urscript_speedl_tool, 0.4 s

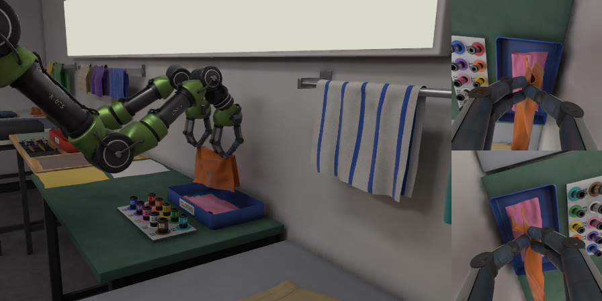R 7 279 1244, 0 100 0, -91 0 -42, 0, tips 0 -4 142, 12 9 145, -12 12 145. L -91 279 1399, -1 100 0, 85 0 53, 0, tips 0 5 143, 12 -8 145, -12 -7 145. Base. Camera 487, 0 21 98, 100 0 0

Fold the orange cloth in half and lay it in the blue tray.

speedl(in_tool([-0.007, 0.001, -0.001, 0.00, 0.00, 0.00]), a=5) # right
rq_move(255) # right
set_thumb([0.000, 0.000, 0.000]) # right
set_index([0.000, 0.000, 0.000]) # right
set_middle([0.000, 0.000, 0.000]) # right
speedl(in_tool([0.007, 0.000, 0.000, 0.00, 0.00, 0.00]), a=5) # left
rq_move(255) # left
set_thumb([0.000, 0.000, 0.000]) # left
set_index([0.000, 0.000, 0.000]) # left
set_middle([0.000, 0.000, 0.000]) # left
set_base([0.001, -0.015, 0.002])
